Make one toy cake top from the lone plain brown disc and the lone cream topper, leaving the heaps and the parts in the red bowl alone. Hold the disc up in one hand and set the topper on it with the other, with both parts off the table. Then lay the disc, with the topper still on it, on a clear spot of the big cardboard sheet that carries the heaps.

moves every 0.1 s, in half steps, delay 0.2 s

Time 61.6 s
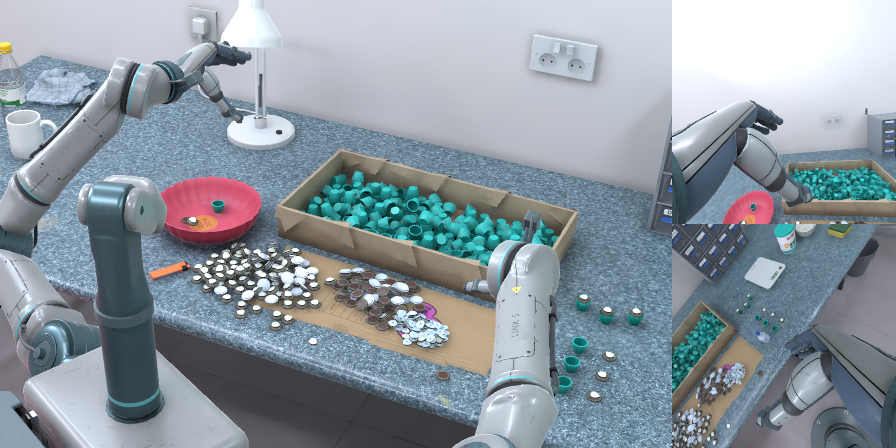C533 R565721544459557571582557501093t515490622i521603619m504605623r487605619l472601598e542690424 L465675628566566536495552415093t515510622i521397619m504395623r487394619l472398598e374722577

hold
Lm500501500
Li498500500m500515501r500508502l500502501
Li496500500m500539494r500536501l501519507
Li495500500m501558477r501558485l504543503
Lm502551466r503561464l509560482
Lm502530470r504538462l509548468
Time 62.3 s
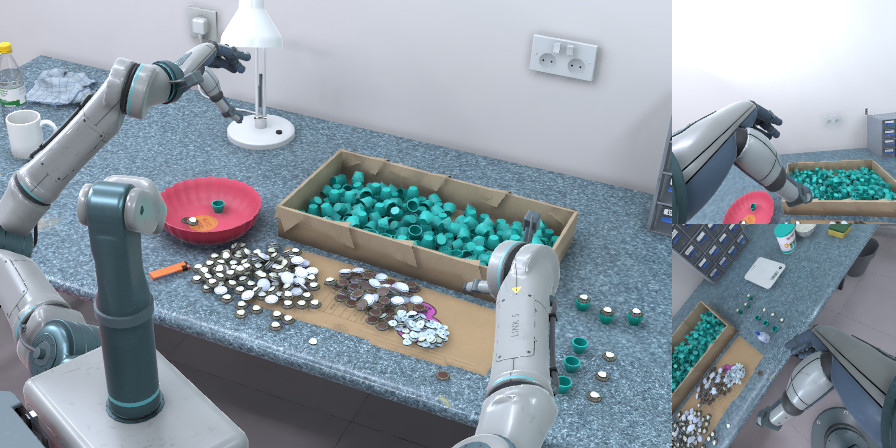C533 R565721544459557571582557501093t515490622i521603619m504605623r487605619l472601598e542690424 L465675628566566536495552415086t515510622i518397619m504422622r487417622l472410603e374722577

Li499500500r503516472
Lr501504488l503508483
Rt504500500i500499500m500499500r500499500l500499500 Lm500501498r500501495
Rt507514500i500489503m500488501r499501499l499493504
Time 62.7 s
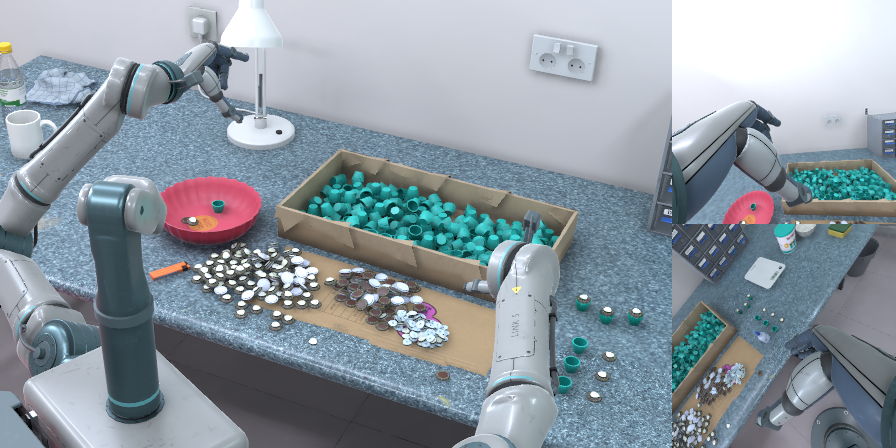C533 R565721544459557571582557501093t515490622i521603619m504605623r487605619l472601598e542690424 L465675628566566536495552415065t515510622i516397619m506463588r491468582l481466575e374722577

Rt504515503i500487504m500486502r499489503l496493504 Lr500501498l501500499
Rt501528504i502494502m499488502r497486503l496491504
Rt499529502i503491502m499486500r496486503l497488504
Rt500526500i502489501m500486499r498486502l498488504 Lr500500499
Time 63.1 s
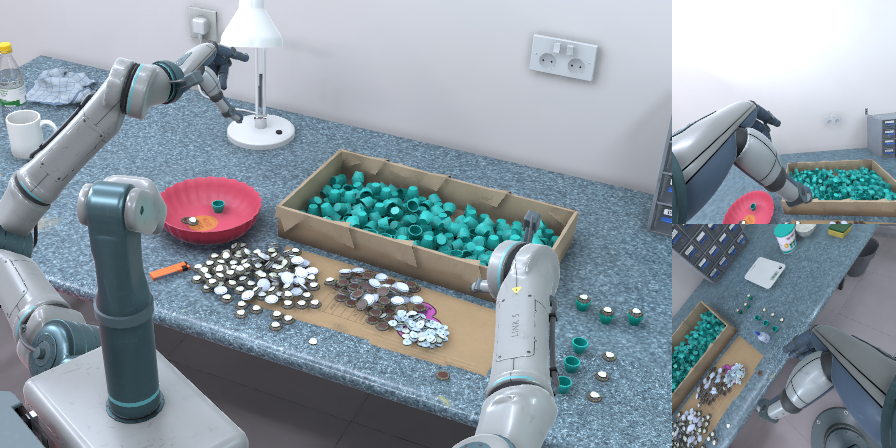C533 R565721544459557571582557501076t520503624i521593622m504594624r486600621l469595602e542690424 L465675628566566536495552415065t515510622i516397619m506464587r491468579l482468571e374722577

Rt501515499i500488501m501486498r500486501l499488503
Rt501507499i499490501m501486498r501486500l499488502
Rt501504499m501487497r502486499l501488501
Rt500504499i500494500m500487496r502486499l503489501
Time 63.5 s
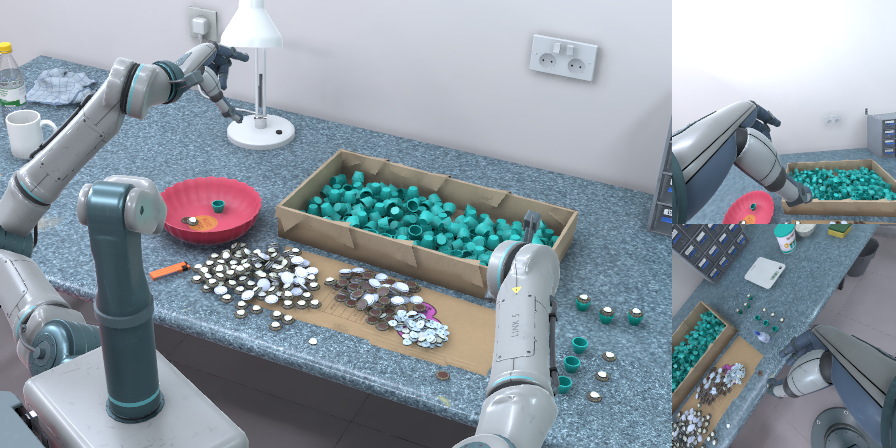C533 R565721544459557571582557501034t520531625i523581623m504577623r484581623l466580607e542690424 L465675628566566536495552415065t515510622i516397619m506464587r491469579l482468571e374722577

Rt500505498i499490499m500487495r502487498l504489500
Rt500505498i499490500m500488495r502487497l504490499
Ri499494500m501488494r502487496l504490499
Ri500494499m501489493r502487496l504490498 Lt500499500i500501500
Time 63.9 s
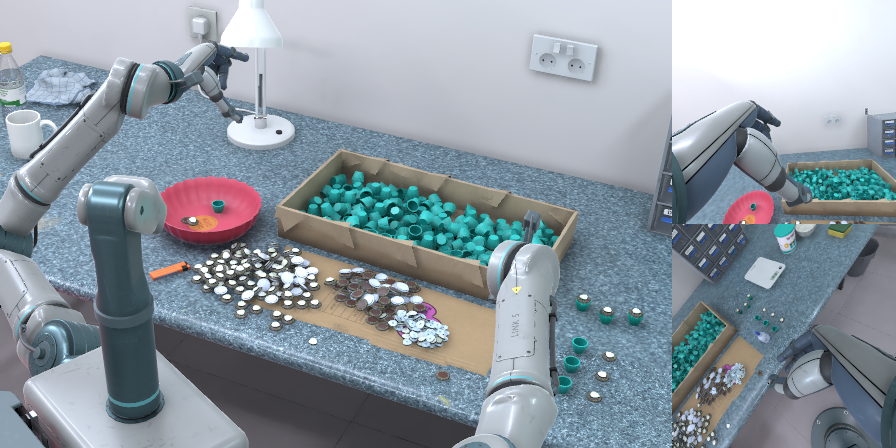C533 R565721544459557571582557501015t520536623i523571623m504560619r486564622l469566607e542690424 L465675628566566536495552415065t515510622i516397619m506464587r491469579l482468571e374722577

R501502502503502498500i499490499m500489493r501488495l504490497 L506506498498500501500t500488500i499511503
R502504503508502494500m500490492r501488494l504490497 L516518495498500504500t500488500
R505508506515504490500i499494499m500490492r501488493l504490496 L536538487496502508500t500489500i500508502
R509514511524508486500i500494498m500491491r502489493l504491495 L558560477493504513500t500488500i500510502
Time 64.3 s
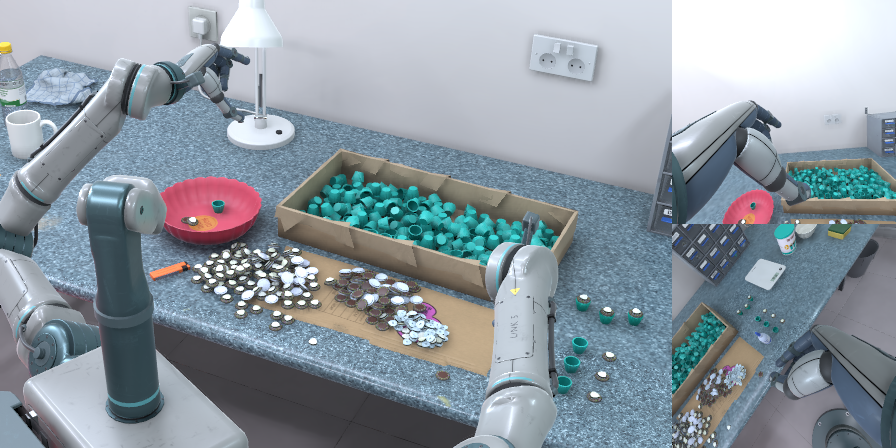C533 R565722544460556573583556502000t521539622i522561623m505546610r488549616l474553605e542690424 L466676628566566536494552415055t515504622i515403620m506464587r491469579l482468571e374722577

R509518511530508484500i500495499m500492491r501489492l504491495 L572576472492504516500t500489500i500510502
R507516509532506482500m500492490r501492494l504491494 L572578472494504518500t500491500i500509501
R506516511533504484500m501494492r501495495l504492494 L572578472492504519500t500494500i500512501
R501516512533502484500m501496493r501497496 L571578474491504517500t500495500i500512500
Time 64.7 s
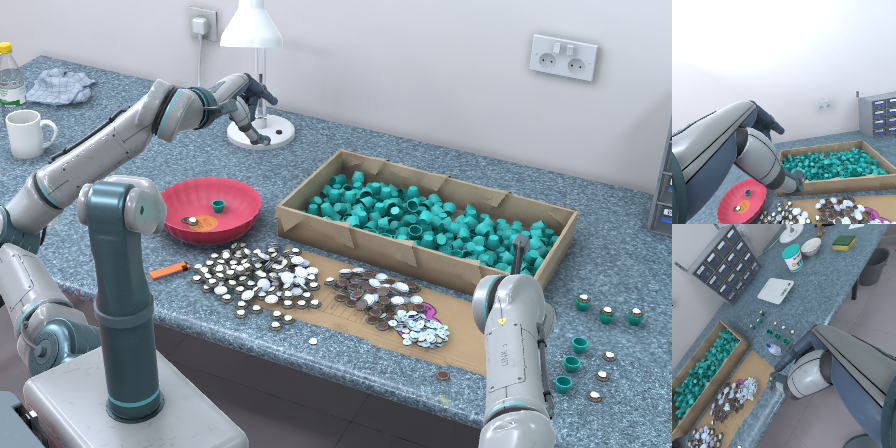C533 R567724547469545584588546507000t521539622i521554621m505535599r490535607l479541599e543694420 L478690623560574531487547413035t515490622i515415623m506464587r491469579l482468571e376720579

R500518510534498486500l503497496 L571580474491504517500t500496500i500511500
R500516510534496486500r500499497l502498497 L570578473492504516500t500495500
R499518508533492487500r500499497l502498497 L570578473492504516500t500493500
R495518507533490487500r500499497l502498497 L570580473491504517500t500496500
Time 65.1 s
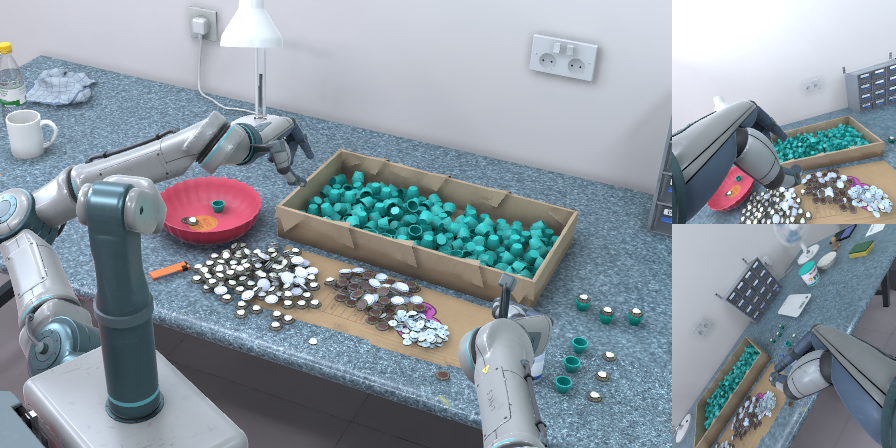C533 R568727549473526593593532518000t521539622i521554621m506530592r491530603l481535594e545700415 L494708617550583524479539410022t515484622i515428623m506464587r491469579l482468571e383715582

R495520507531488488500r500498496l502498497 L570580473491504517500t501496499i501509499m500500498r500501498l501500499
R494520505531484488500r500498496l502499497 L571580474491504517500t500497500i499500500m500499500r500500499l501500500e571482516
R492520503528482491500r500499496l502499497 L565572476492504516500t501491498i501508499m500500499r500500498l501500499
R496518501522484493500r500499496l502499497 L552560479494502512500t499498500i499495500m500500501r500499500l500500501
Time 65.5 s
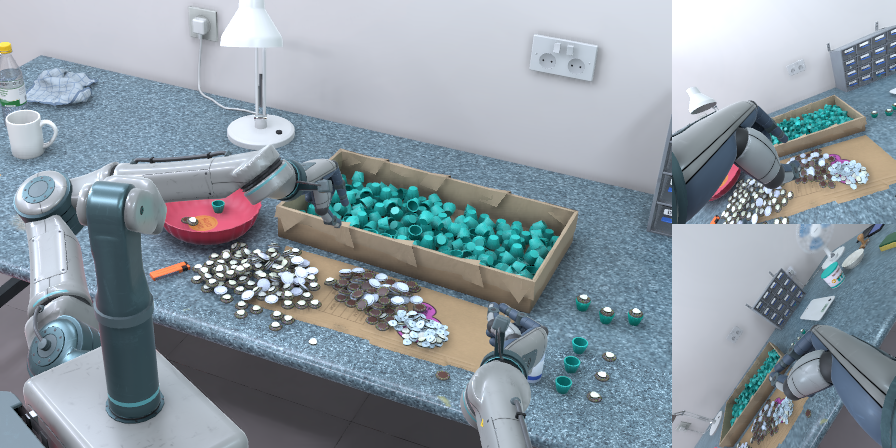C533 R566730551466507594593518532000t521539622i521554621m506530592r491529598l481532590e549716413 L509725611539590517472530409014t515478622i516434623m506464586r491469578l482468570e395709585

R491516502519484492500r500499496l503499496 L545554483496502511500i500496500r500500501
R488514501518484494500r500499496 L543550484496502511500t499503501r500500501
R490518503515482496500r500499496l502499496 L545554483494504512500
R491520502513482494500r500499496l502499496 L545554483493504511500r500500499
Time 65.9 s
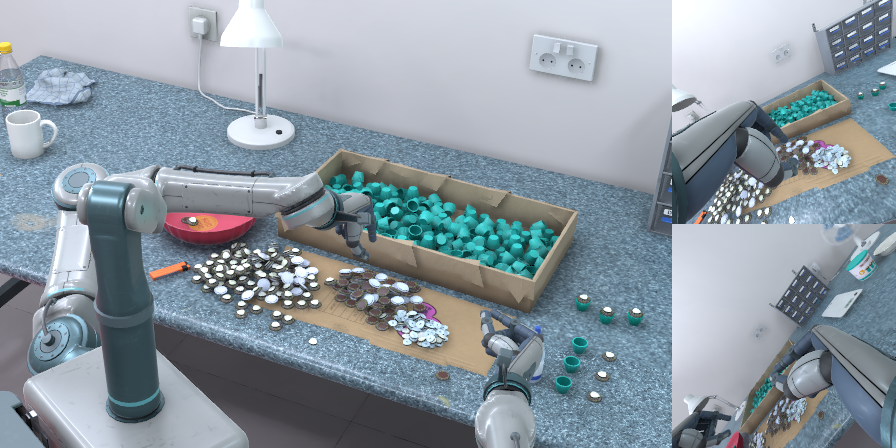C533 R563734552454494589588506546000t521539622i521554621m506530592r491527593l481531586e550734413 L520739606530595513468522408012t515474622i515431623m506464587r491468579l482468570e409706587

R488522501513478494500r500499496l502499496 L551562480494502512500
R486528498516474495500r500500496l503499496 L558572477493502513500
R485532497515468496500r500500496l503499496 L567582475492504516500e587522490
R483534495512466496500r500500496l503500496 L568584477492504516500e589530486
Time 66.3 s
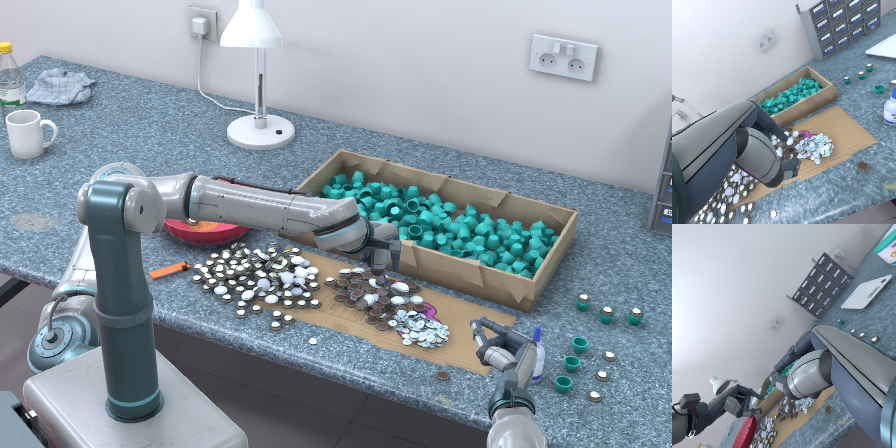C533 R560738552440488579580498560000t521539622i521554621m506530592r492526588l481529582e546754415 L531752602521597507464515408014t515476622i515430623m506464587r491468578l482468571e422706587

R479532496512464496500r500500496l502500496e495526532 L565586476491504517500e591532479
R478530495509466495500r500500496e504506530 L561584477492504516500e584534474
R478530492506464495500r499500496l502500496e509496531 L555584477494504515500
R478536492502462496500l502500496e513490533 L548578480494504512500
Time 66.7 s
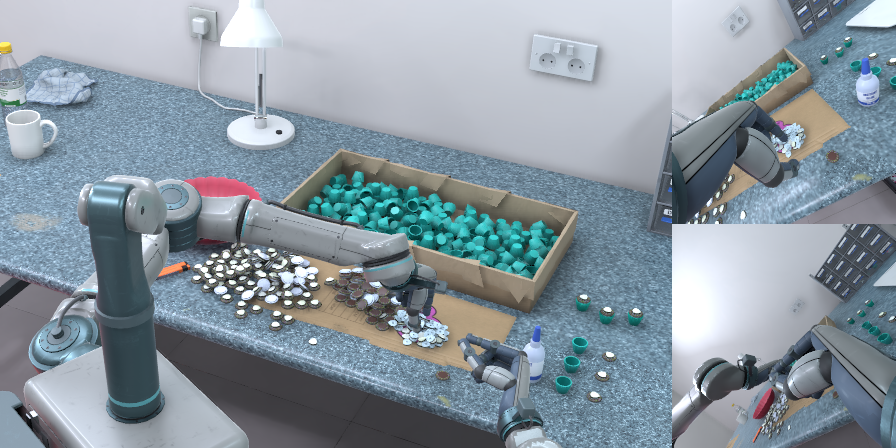C533 R556745550422483561563489577000t521539622i521554621m506530592r492526583l482528578e542766422 L545771597508600500460503408014t515476622i515430623m506464587r491468578l482468571e441711584

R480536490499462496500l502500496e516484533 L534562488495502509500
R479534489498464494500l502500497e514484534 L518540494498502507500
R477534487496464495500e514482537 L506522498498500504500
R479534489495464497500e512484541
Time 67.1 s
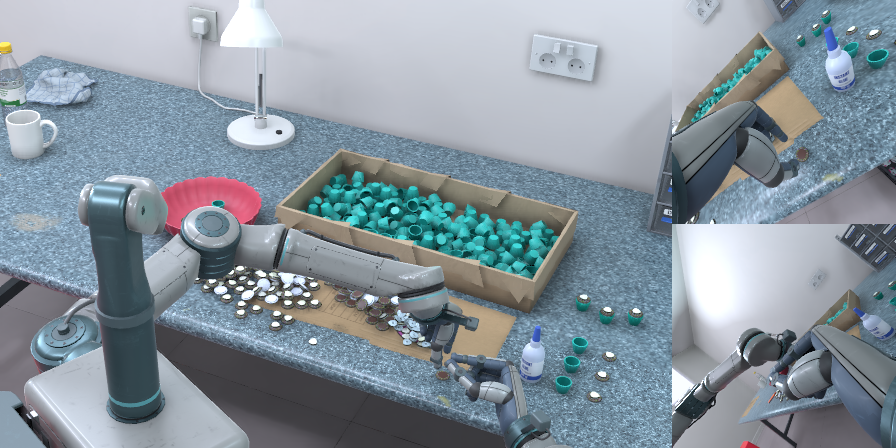C533 R551753547408485537539487591000t521539622i521554621m506530592r491526580l482528573e545764429 L553786593499600496458495409014t515476622i515430623m506464587r491468578l482468571e456719578

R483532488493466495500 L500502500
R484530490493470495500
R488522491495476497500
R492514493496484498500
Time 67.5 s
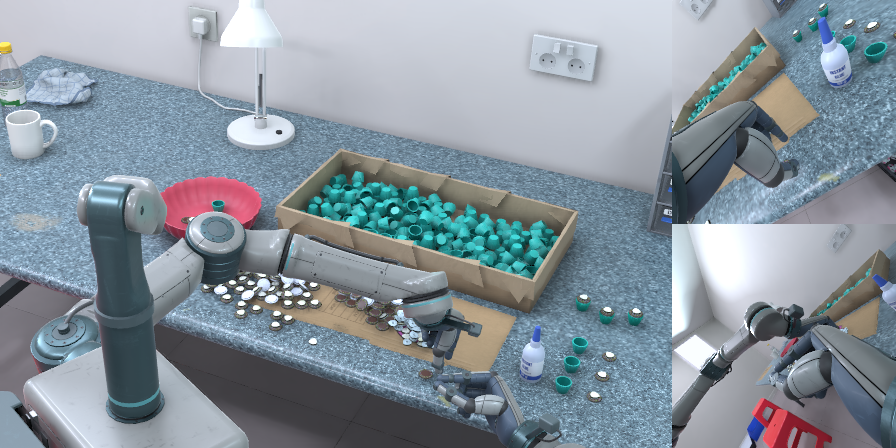C533 R546760544401489513514489598000t521539622i521554621m506530592r491526580l483528572e547761437 L554788593497600495458494409014t515476622i515430623m506464587r491468578l482468571e458721577

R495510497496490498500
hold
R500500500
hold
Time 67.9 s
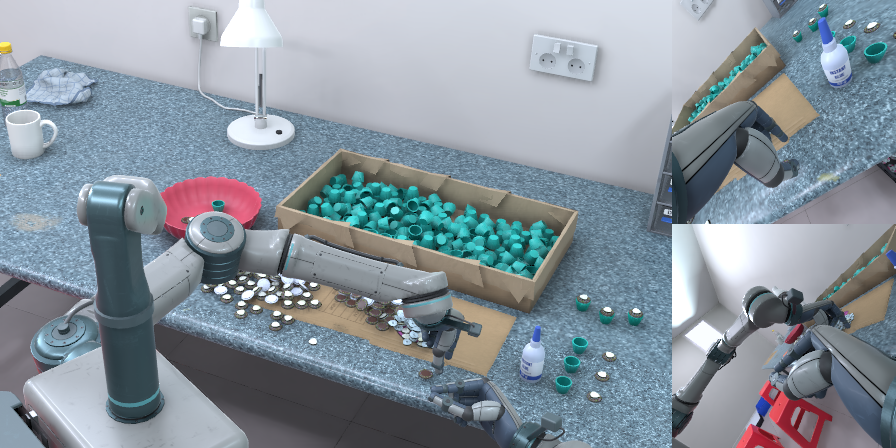C533 R544763542400491503504492600000t521539622i521554621m506530592r491526581l483528572e547761443 L554788593498600495458494409014t515476622i515430623m506464587r491468578l482468571e458721577

hold
L472508504
L449514507
L459510507
hold
